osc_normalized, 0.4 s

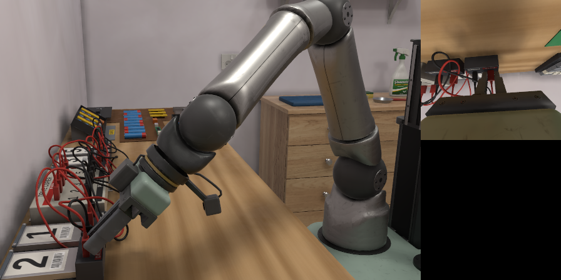R 599 304 52, 70 2 -71, -3 100 0, 15. Camera 538 867 335, -17 -95 -25, -99 17 0

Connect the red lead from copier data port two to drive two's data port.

[0.000, 0.000, 0.013, 0.000, 0.000, 0.000, 1.00]
